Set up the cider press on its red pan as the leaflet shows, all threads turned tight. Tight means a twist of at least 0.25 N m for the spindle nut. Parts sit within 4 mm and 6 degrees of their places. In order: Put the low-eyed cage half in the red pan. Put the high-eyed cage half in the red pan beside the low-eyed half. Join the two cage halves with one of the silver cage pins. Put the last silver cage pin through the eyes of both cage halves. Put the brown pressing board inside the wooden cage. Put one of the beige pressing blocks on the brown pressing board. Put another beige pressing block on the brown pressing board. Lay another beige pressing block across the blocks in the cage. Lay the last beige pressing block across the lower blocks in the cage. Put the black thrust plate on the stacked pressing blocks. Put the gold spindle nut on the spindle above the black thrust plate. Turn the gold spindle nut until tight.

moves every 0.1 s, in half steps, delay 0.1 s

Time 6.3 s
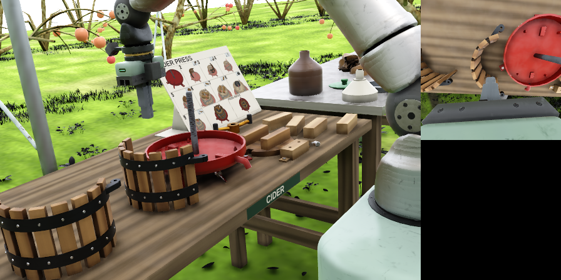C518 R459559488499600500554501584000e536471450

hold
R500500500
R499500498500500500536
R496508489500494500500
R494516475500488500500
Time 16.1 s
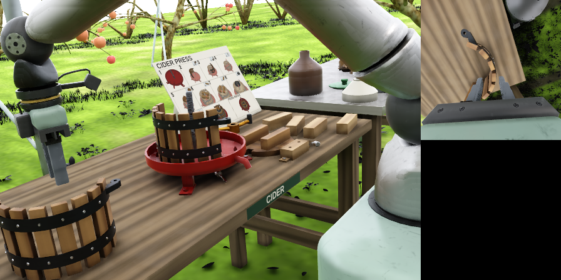C518 R427566421500600500549499413036e512477414

R497502492
hold
R499500498500500500500
hold
hold
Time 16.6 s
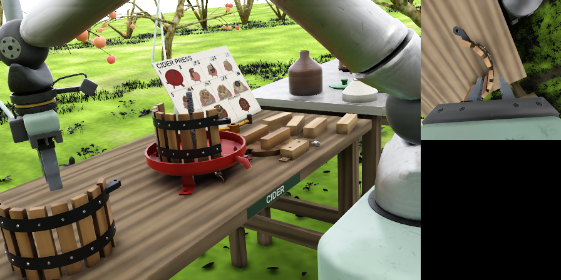C518 R427567420500600500546500411036e511478413

hold
R500514500
R500528500
R500544500
R500552500
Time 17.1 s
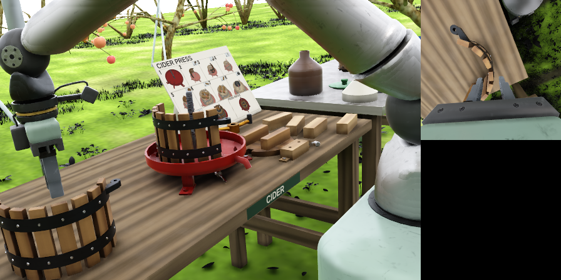C518 R427573420500600500546500411036e510479413

R500552500
R500546500
R500534500
R500526500
R500514500
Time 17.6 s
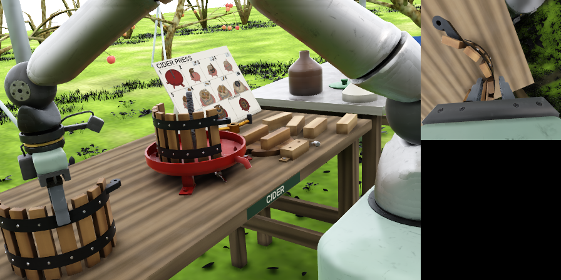C518 R427584420500600500546500411036e507483413

hold
hold
R500500500500500500464
hold
hold
hold
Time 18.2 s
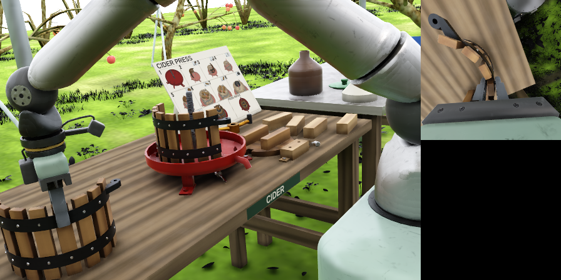C518 R427585420500600500546500411011e506483413

hold
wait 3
R500480500
R501458502
R503432509500496500500
R509414520500492500500
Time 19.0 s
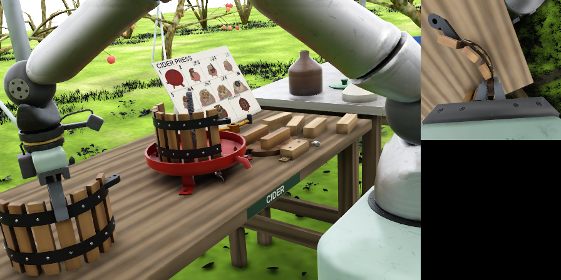C518 R427581420500600500546499411012e507482413

R516406537501484502500
R525406551501476502500
R528408558501474502500
R528408558501474502500
R530408558502474499500
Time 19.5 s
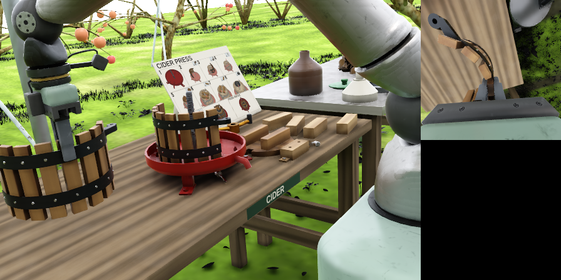C518 R433554432500600499563499422012e520471419

R530410559502474499500
R528410558501474502500
R529410562501474502500
R534420569500470500500
R541436577500464500500
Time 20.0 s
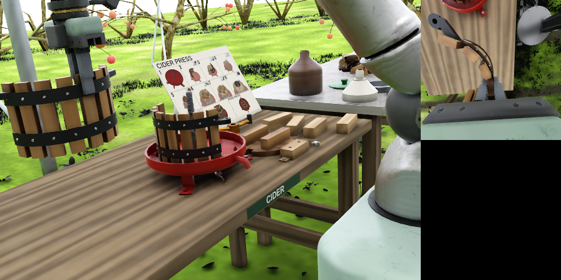C518 R441529449501600500581499441012e528466425

R546456586501460502500
R550474593501458502500
R553488596501456502500
R553496596501454502500
R553496596502454499500
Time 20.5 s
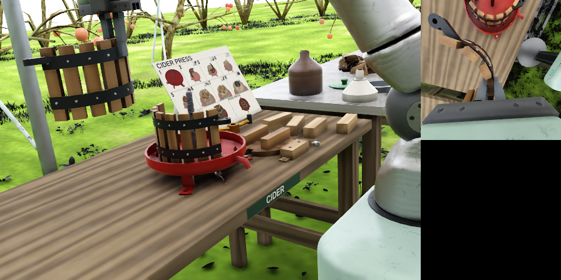C518 R454521471500600499597499474012e535464432

R553498596502454499500e520504542
R553498596501454502500
R556496597501454502500
R553498596500454500500
R553500596500456500500
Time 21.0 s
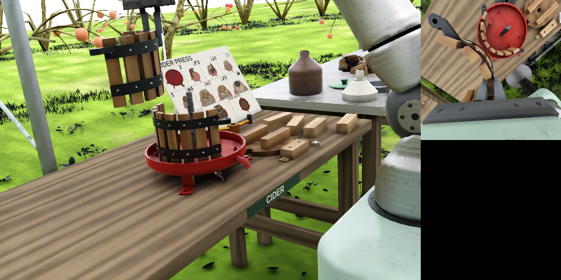C518 R470521501501600500597499524012e541466446

R553498596501456502500
R555498595501454502500
R553498596500454500500
R553498596500454500500
R553502596500454500500
